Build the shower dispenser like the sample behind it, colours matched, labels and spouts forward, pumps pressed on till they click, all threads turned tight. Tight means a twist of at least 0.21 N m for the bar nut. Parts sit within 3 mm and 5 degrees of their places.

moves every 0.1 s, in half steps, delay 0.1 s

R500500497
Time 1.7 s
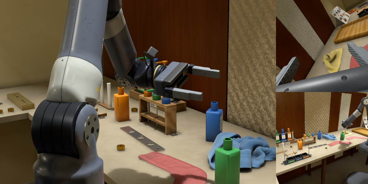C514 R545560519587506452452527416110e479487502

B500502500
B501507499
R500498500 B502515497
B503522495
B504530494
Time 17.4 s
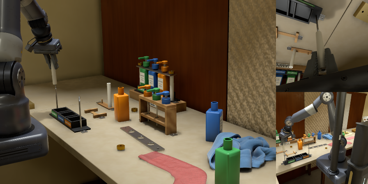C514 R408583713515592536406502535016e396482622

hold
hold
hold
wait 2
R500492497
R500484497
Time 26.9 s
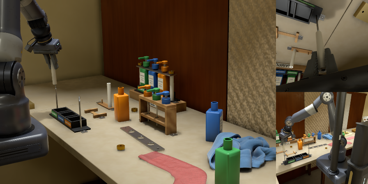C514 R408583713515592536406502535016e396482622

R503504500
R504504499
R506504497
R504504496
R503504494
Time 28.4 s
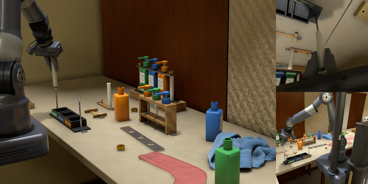C514 R409586714514591539406500534016e396482623

R501504499
R501504499
R500504497
R500504497
R501504499
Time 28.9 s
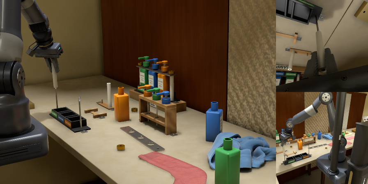C514 R409587714514591538406500534016e396483624

R501504499
hold
R500504497
R499504499
R499506499
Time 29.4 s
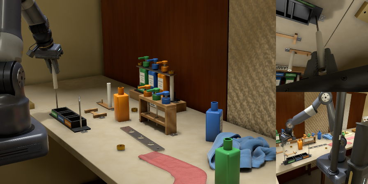C514 R409588714514591539406500534016e396483624

hold
R501508499
R501506499499502501500
R501504499497502500500
R501504496499500499500
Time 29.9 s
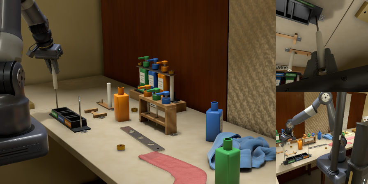C514 R409588714514591538406500535016e396483625

R501504496
R501498499
hold
hold
hold
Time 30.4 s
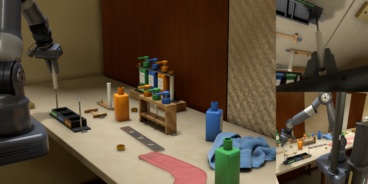C514 R409588714515591538406501534016e396483625

hold
R500514497
R500528497
R500548497499500501500
R500568497
R499588496
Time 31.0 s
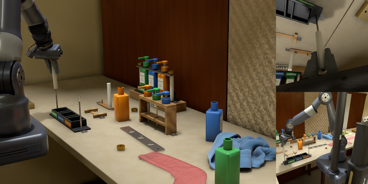C514 R409593714515591538406501534016e396484628

R500576497
R497556494500500500500
R499552493500500500500
R497552492
R497550492
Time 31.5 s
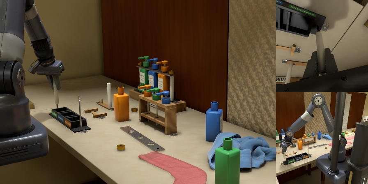C514 R409609714514592536406501534016e397490638

R496540490
R496530490
R496516490
hold
hold
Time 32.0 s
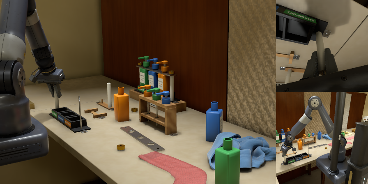C514 R409615714514592536406501534016e398493642

R500498497
hold
hold
hold
R500498497
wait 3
R500498497500500500518
hold
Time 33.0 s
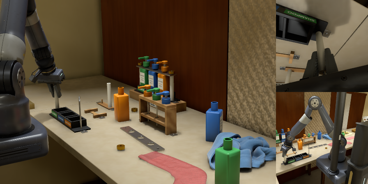C514 R409615714514592536406501534020e398493642

R500498500
hold
R500496497
R497484489
R493466482
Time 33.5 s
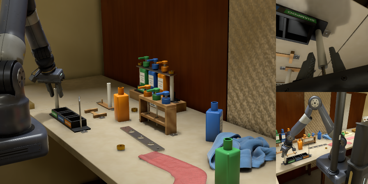C514 R409613714514592536406501534034e398492641

R490444479
R493432479
R497432483
R507446487
R531464497499498499500
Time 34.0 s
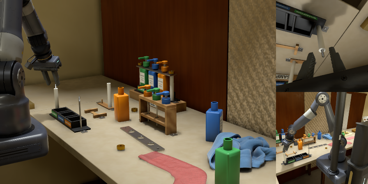C514 R408598709514592536406501534034e396484628

R558482507497496500503
R585496519499494501500
R603506526499492501500
R610512528497490500500
R612514526497490500500
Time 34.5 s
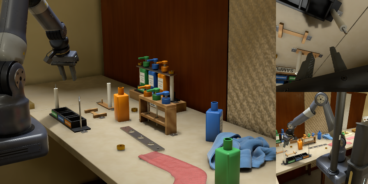C514 R430597715511593535404501528037e406488632

R613514528497492500500
R610512528499492501503
R598512524500492500500
R585510519499492499500
R559506514
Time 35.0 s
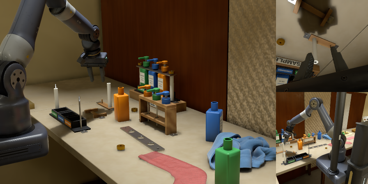C514 R458601722507594533402500520040e421497641

R537502508500498500500
R516498501
R504498499
hold
hold
hold
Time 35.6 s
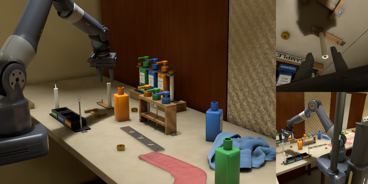C514 R463601723507594533402500519040e424499642

hold
hold
R499498499
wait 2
R499500499
R500508506
R503518517
R506530528
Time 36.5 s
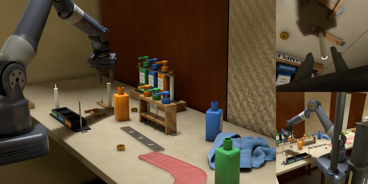C514 R463604726507594533402500520040e425501644

R507540532500498500500
R506542528
R503540523
R501532516501500499500
R501524507
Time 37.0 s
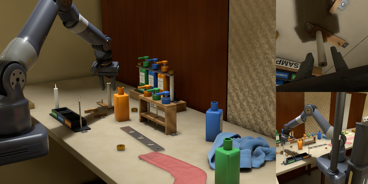C514 R464614733507594533402500519040e428510652

R501512501
hold
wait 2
R500498497500500500460
hold
hold
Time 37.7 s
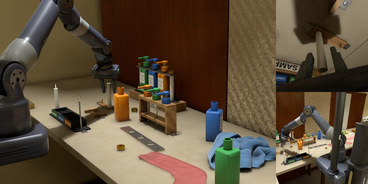C514 R464616733507594533402501519029e428511653

hold
hold
hold
R499488499
R499472499
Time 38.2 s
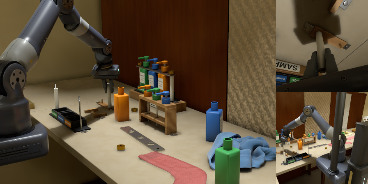C514 R464616733507594533402501519016e428511653

R499458496
R497448492
R493446476
R487446451500502500500
R477448424
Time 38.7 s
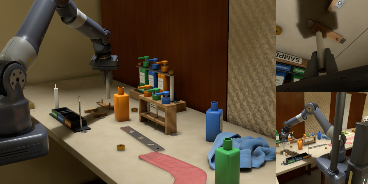C514 R463603728507594533402501519016e425502645

R471450404500502500500
R468454393500504500500
R467454388
R468454387499504501500
R468454387
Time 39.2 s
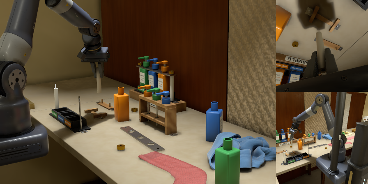C514 R455590700508594534402501522016e414485623

R467456388499502501500
R465456387500504500500
R468456387
R470458391499504501500
R473466403
